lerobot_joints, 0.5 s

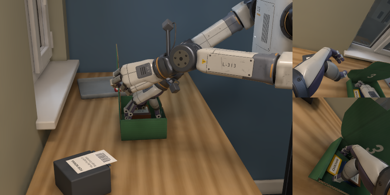R joints 56 4 -76 88 17 -94 67, 549 61 49, 1 -17 -99, 100 5 0, 86, tips 15 -3 125, 24 98 125, 6 97 125, -10 41 65, -22 40 59. L joints 65 72 -68 108 74 -27 76, 607 245 252, 23 -79 -57, -96 -29 0, 34, tips 15 -22 124, 24 -71 126, 6 -71 125, -10 -40 66, -22 -39 59. Torso joints 741. Base. Camera 620 1270 579, -6 -94 -35, -100 7 0
{"right_j1.pos": 55.9, "right_j2.pos": 4.4, "right_j3.pos": -76.5, "right_j4.pos": 87.7, "right_j5.pos": 17.0, "right_j6.pos": -94.0, "right_j7.pos": 67.0, "right_grip.pos": 90, "right_thumb_x.pos": 15.0, "right_thumb_y.pos": -3.5, "right_thumb_z.pos": 124.6, "right_index_x.pos": 23.7, "right_index_y.pos": 97.7, "right_index_z.pos": 125.0, "right_middle_x.pos": 6.2, "right_middle_y.pos": 97.2, "right_middle_z.pos": 125.1, "right_ring_x.pos": -9.9, "right_ring_y.pos": 41.3, "right_ring_z.pos": 64.8, "right_little_x.pos": -21.5, "right_little_y.pos": 39.7, "right_little_z.pos": 58.9, "left_j1.pos": 64.5, "left_j2.pos": 72.0, "left_j3.pos": -68.3, "left_j4.pos": 108.1, "left_j5.pos": 74.5, "left_j6.pos": -27.3, "left_j7.pos": 75.7, "left_grip.pos": 35, "left_thumb_x.pos": 14.9, "left_thumb_y.pos": -22.4, "left_thumb_z.pos": 124.0, "left_index_x.pos": 23.6, "left_index_y.pos": -71.1, "left_index_z.pos": 125.6, "left_middle_x.pos": 6.3, "left_middle_y.pos": -70.8, "left_middle_z.pos": 124.8, "left_ring_x.pos": -9.9, "left_ring_y.pos": -40.2, "left_ring_z.pos": 66.0, "left_little_x.pos": -21.6, "left_little_y.pos": -38.7, "left_little_z.pos": 59.0, "t1.pos": 740.5, "forward.pos": 0.0, "left.pos": 0.0, "turn_left.pos": 0.0}

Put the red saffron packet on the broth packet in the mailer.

{"right_j1.pos": 59.2, "right_j2.pos": 15.7, "right_j3.pos": -70.2, "right_j4.pos": 102.1, "right_j5.pos": 23.9, "right_j6.pos": -99.2, "right_j7.pos": 62.6, "right_grip.pos": 90, "right_thumb_x.pos": 15.1, "right_thumb_y.pos": -3.1, "right_thumb_z.pos": 124.6, "right_index_x.pos": 23.8, "right_index_y.pos": 97.6, "right_index_z.pos": 125.0, "right_middle_x.pos": 6.1, "right_middle_y.pos": 97.7, "right_middle_z.pos": 125.1, "right_ring_x.pos": -9.9, "right_ring_y.pos": 40.5, "right_ring_z.pos": 65.5, "right_little_x.pos": -21.3, "right_little_y.pos": 38.7, "right_little_z.pos": 59.1, "left_j1.pos": 64.6, "left_j2.pos": 72.0, "left_j3.pos": -68.3, "left_j4.pos": 108.2, "left_j5.pos": 74.3, "left_j6.pos": -27.4, "left_j7.pos": 75.9, "left_grip.pos": 35, "left_thumb_x.pos": 14.7, "left_thumb_y.pos": -21.8, "left_thumb_z.pos": 123.7, "left_index_x.pos": 23.7, "left_index_y.pos": -71.1, "left_index_z.pos": 125.6, "left_middle_x.pos": 6.2, "left_middle_y.pos": -70.6, "left_middle_z.pos": 124.9, "left_ring_x.pos": -9.9, "left_ring_y.pos": -40.3, "left_ring_z.pos": 65.6, "left_little_x.pos": -21.4, "left_little_y.pos": -38.8, "left_little_z.pos": 59.1, "t1.pos": 740.0, "forward.pos": 0.0, "left.pos": 0.1, "turn_left.pos": 0.0}
